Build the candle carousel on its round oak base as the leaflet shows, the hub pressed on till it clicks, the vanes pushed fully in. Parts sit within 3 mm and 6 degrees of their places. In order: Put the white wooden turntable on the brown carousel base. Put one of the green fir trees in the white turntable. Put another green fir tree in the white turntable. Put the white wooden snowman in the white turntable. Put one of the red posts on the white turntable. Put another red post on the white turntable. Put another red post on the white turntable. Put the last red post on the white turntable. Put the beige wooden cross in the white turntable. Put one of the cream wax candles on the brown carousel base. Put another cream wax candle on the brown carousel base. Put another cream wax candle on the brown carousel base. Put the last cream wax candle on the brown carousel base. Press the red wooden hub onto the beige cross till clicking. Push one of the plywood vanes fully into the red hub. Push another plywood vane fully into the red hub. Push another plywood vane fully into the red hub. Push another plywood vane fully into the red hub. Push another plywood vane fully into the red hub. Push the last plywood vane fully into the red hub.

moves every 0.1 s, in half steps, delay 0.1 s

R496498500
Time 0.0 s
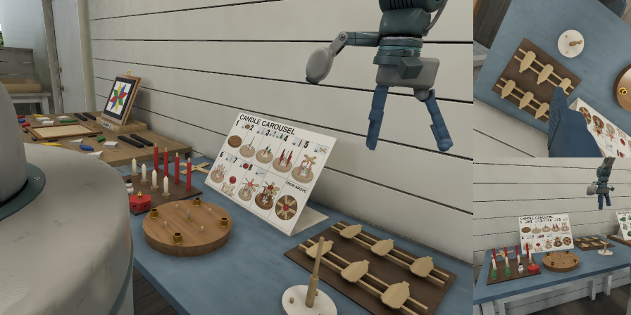C518 R566532375499600500413500549090e503410333

B501503500
B504511500
R496496500 B509522500
B514533500
B518542500
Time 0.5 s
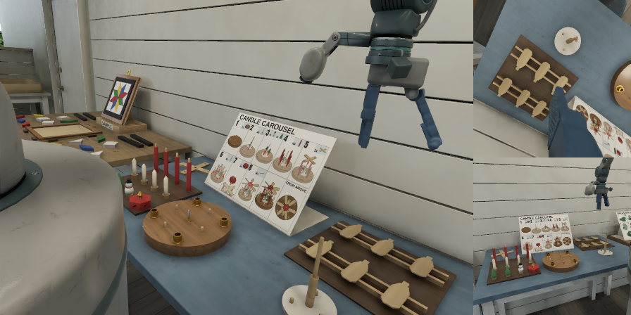C518 R563532380499600500413499549090e501410337

B522551500
B525558500
B527563500
B527566501
B528567501
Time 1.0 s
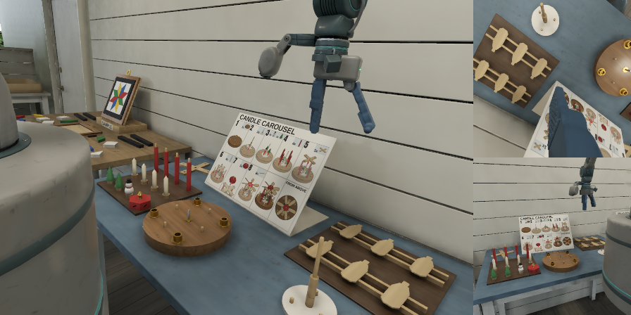C518 R542532407499600500413499549090e479410364

B527566500
B526562500
B523556500
B521548501
B517540500
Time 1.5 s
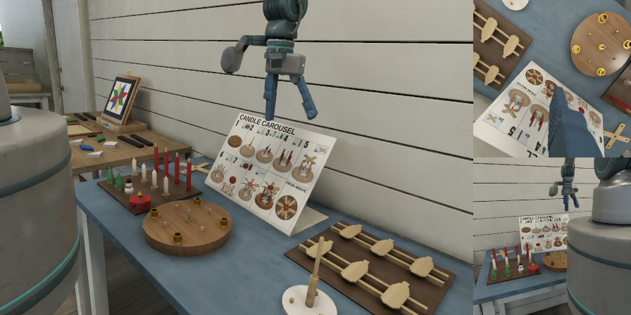C518 R523532430499600500413500549090e463410385

B512529500
B507518500
hold
hold
hold
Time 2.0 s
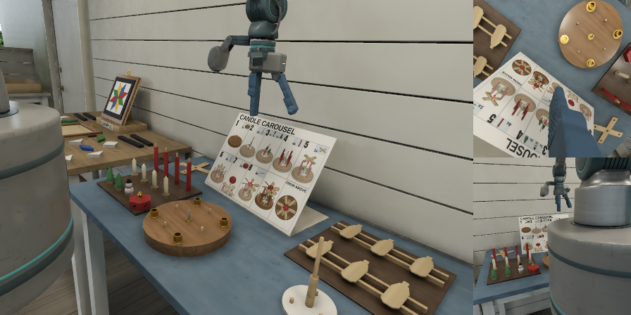C518 R516532439500600500413500549090e454409397

hold
hold
hold
hold
hold
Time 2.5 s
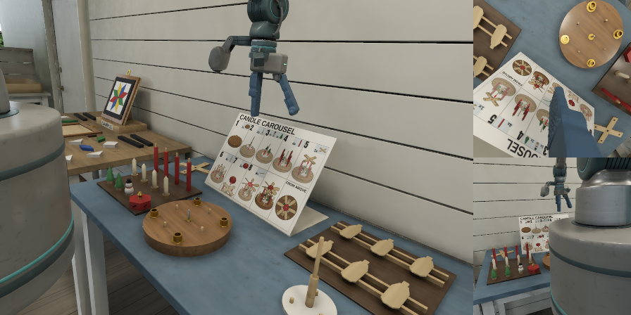C518 R516532439499600500413499549090e454410397

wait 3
R496496500e500510502
Re498512500
Re496514498
Re496514498
Re496516498
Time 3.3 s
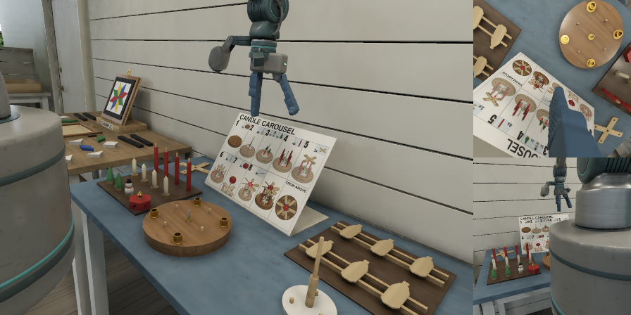C518 R516532439499600500413499549090e453411396

Re496518498
Re494520498
Re494522496
Re492524496
R498496498e492526496
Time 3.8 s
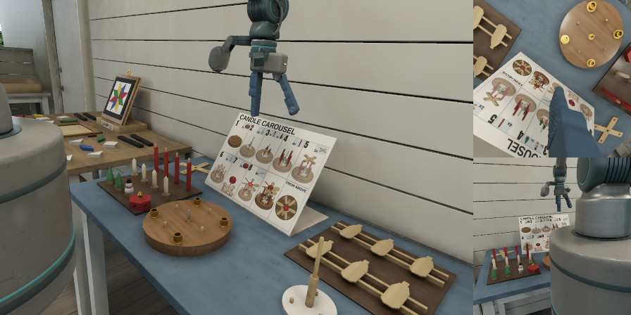C518 R516532439499600500413500549090e451414395

Re492528496
Re490530496
R496496500e490532496
Re490534496
Re490534494
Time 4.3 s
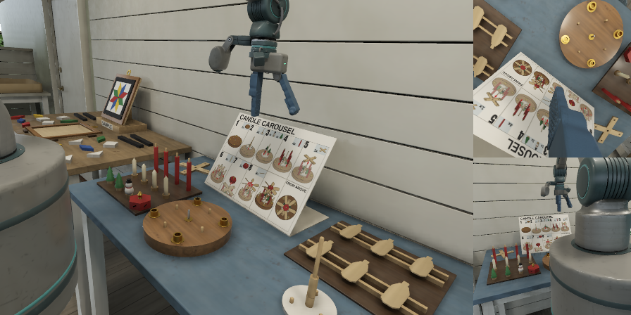C518 R516532439499600500413499549090e448421392

Re490536494
Re492538496
Re492538496
Re492538496
Re492538496
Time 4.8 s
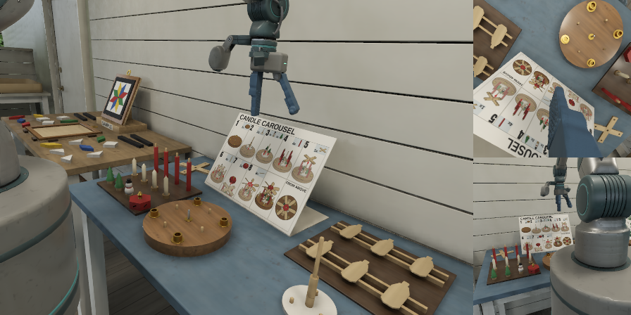C518 R516531439499600500413499549090e445428390

Re492538496
Re494540496
Re494542498
Re494542498
Re496542498
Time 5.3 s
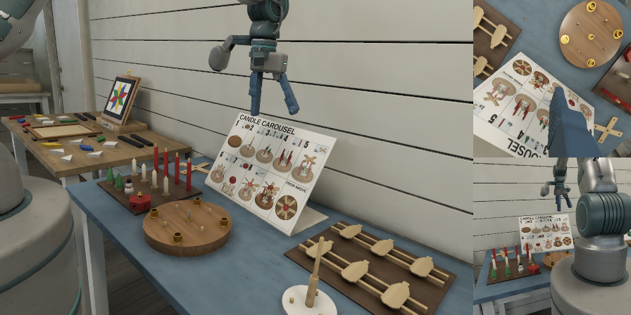C518 R516532439499600500413499549090e442437388

Re496542498
Re496542498
Re498542500
Re498542500
Re498544500
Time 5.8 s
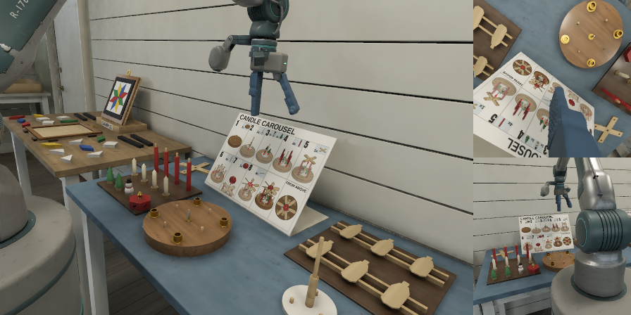C518 R516532439499600500413499549090e439449387

Re498546500
Re500546500
Re500546502
Re502546502
Re502548502
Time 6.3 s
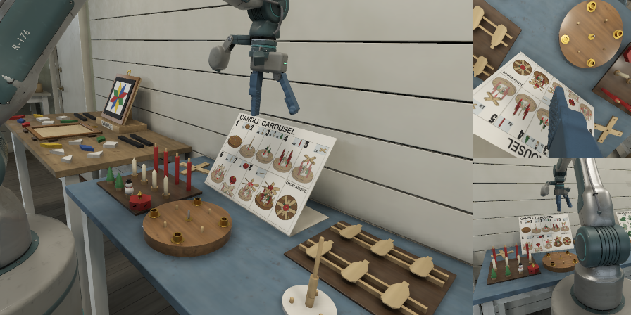C518 R516531439499600500413499549090e438459386

Re504548502
Re504548504
Re504544504
R498500498e506538504
Re506532504
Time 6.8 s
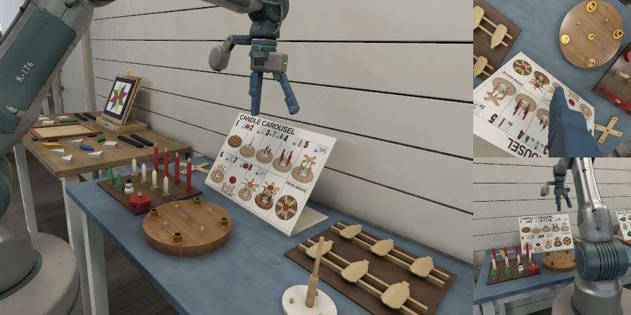C518 R516532439499600500413499549090e438468386

Re506530504
Re506528504
Re506526504
R496498500e506522504
Re506520504
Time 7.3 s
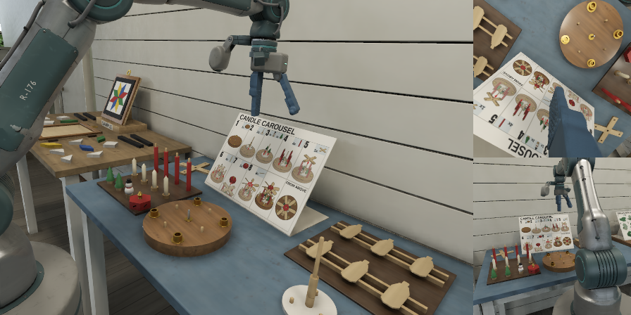C518 R517532439499600500413499549090e439475386

hold
Re504512504
hold
hold
hold
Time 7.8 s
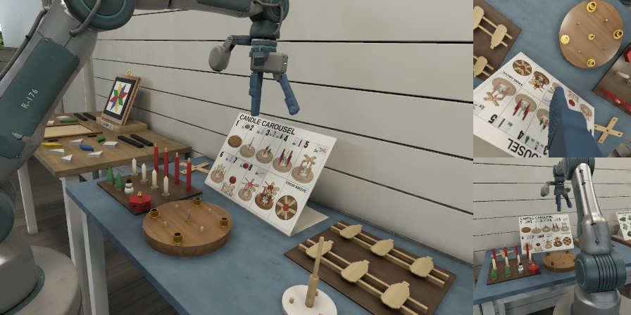C518 R516532439499600500413499549090e439478386

hold
R505510474500502500460
R516524445500506500460
R527536413500510500460
R532544397500510500469
R534548387500510498500
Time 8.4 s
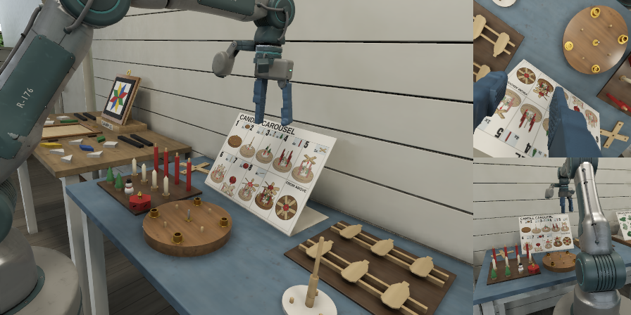C518 R520536429499600500414499552049e439476382

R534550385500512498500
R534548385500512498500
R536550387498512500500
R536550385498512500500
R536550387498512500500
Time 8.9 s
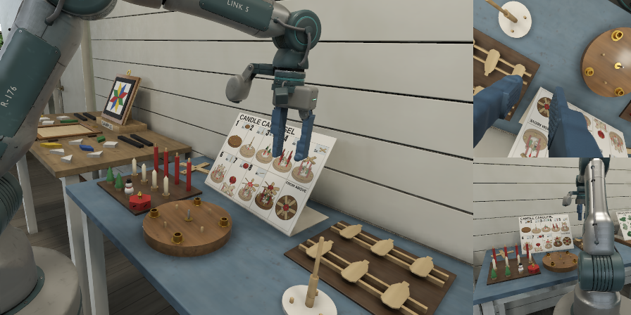C518 R529549401499600501420499560041e440474371

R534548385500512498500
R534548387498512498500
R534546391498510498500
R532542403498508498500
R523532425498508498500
